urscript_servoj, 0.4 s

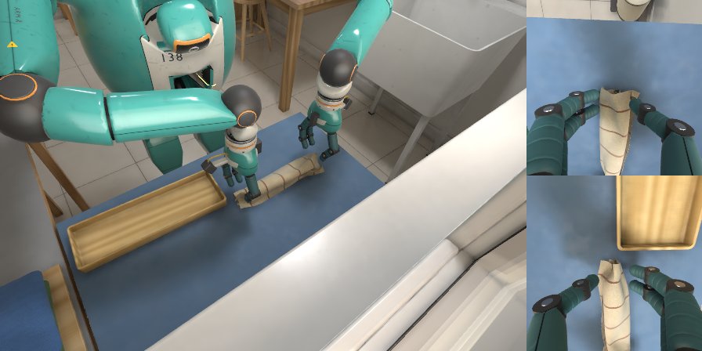R joints 78 34 -77 94 -104 82 77, 426 -36 52, 0 0 -100, -100 1 0, 40, tips 0 -29 145, 12 28 146, -12 28 147. L joints 71 58 -74 106 -103 78 65, 424 194 52, 0 0 -100, 100 1 0, 40, tips 0 29 146, 12 -28 146, -12 -28 146. Torso joints 484. Base. Camera 775 -249 615, -49 38 -78, 57 82 5
servoj([1.3686, 0.5851, -1.3376, 1.6485, -1.8179, 1.4361, 1.3497]) # right
rq_move(174) # right
set_thumb([0.000, -0.029, 0.145]) # right
set_index([0.012, 0.028, 0.146]) # right
set_middle([-0.012, 0.028, 0.147]) # right
servoj([1.2360, 1.0094, -1.2986, 1.8586, -1.7906, 1.3596, 1.1274]) # left
rq_move(174) # left
set_thumb([0.000, 0.029, 0.146]) # left
set_index([0.012, -0.028, 0.146]) # left
set_middle([-0.012, -0.028, 0.146]) # left
set_torso([0.484])
set_base([0.000, 0.000, 0.0000])

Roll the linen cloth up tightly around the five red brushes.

servoj([1.3591, 0.5854, -1.3418, 1.6462, -1.8218, 1.4300, 1.3460]) # right
rq_move(190) # right
set_thumb([0.000, -0.025, 0.145]) # right
set_index([0.012, 0.023, 0.146]) # right
set_middle([-0.012, 0.023, 0.147]) # right
servoj([1.2296, 0.9900, -1.3061, 1.8609, -1.8064, 1.3564, 1.1481]) # left
rq_move(163) # left
set_thumb([0.000, 0.032, 0.146]) # left
set_index([0.012, -0.031, 0.146]) # left
set_middle([-0.012, -0.031, 0.146]) # left
